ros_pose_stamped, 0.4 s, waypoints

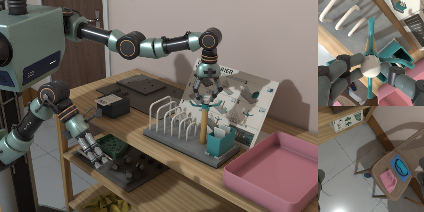R 504 -287 991, 65 -9 -75, 41 -79 45, 126, tips 0 -75 146, 12 74 147, -12 74 147. L 699 211 1007, 0 0 -100, 94 35 0, 21, tips 0 21 145, 12 -17 146, -12 -17 146. Base. Camera 952 -1102 1606, -29 85 -43, 94 33 1
right_pose: {position: {x: 0.5037, y: -0.2866, z: 0.9911}, orientation: {x: 0.892, y: 0.285, z: 0.315, w: 0.153}}
right_gripper: {position: 0.1261}
right_thumb: {thumb_x: 0.0000, thumb_y: -0.0749, thumb_z: 0.1456}
right_index: {index_x: 0.0115, index_y: 0.0737, index_z: 0.1467}
right_middle: {middle_x: -0.0115, middle_y: 0.0737, middle_z: 0.1467}
left_pose: {position: {x: 0.6992, y: 0.2111, z: 1.0071}, orientation: {x: -0.568, y: -0.823, z: 0.001, w: 0.002}}
left_gripper: {position: 0.0205}
left_thumb: {thumb_x: 0.0000, thumb_y: 0.0205, thumb_z: 0.1448}
left_index: {index_x: 0.0115, index_y: -0.0169, index_z: 0.1465}
left_middle: {middle_x: -0.0115, middle_y: -0.0173, middle_z: 0.1463}
base: {forward: 0.0000, left: 0.0000, turn_left: 0.000}

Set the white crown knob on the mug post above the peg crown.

right_pose: {position: {x: 0.5041, y: -0.2853, z: 0.9913}, orientation: {x: 0.892, y: 0.286, z: 0.316, w: 0.152}}
right_index: {index_x: 0.0115, index_y: 0.0736, index_z: 0.1468}
right_middle: {middle_x: -0.0115, middle_y: 0.0736, middle_z: 0.1468}
left_pose: {position: {x: 0.6980, y: 0.2125, z: 1.0051}, orientation: {x: -0.642, y: -0.767, z: 0.000, w: 0.002}}
left_gripper: {position: 0.0201}
left_thumb: {thumb_x: 0.0000, thumb_y: 0.0217, thumb_z: 0.1448}
left_index: {index_x: 0.0115, index_y: -0.0174, index_z: 0.1465}
left_middle: {middle_x: -0.0115, middle_y: -0.0178, middle_z: 0.1463}
base: {forward: 0.0000, left: -0.0001, turn_left: 0.001}
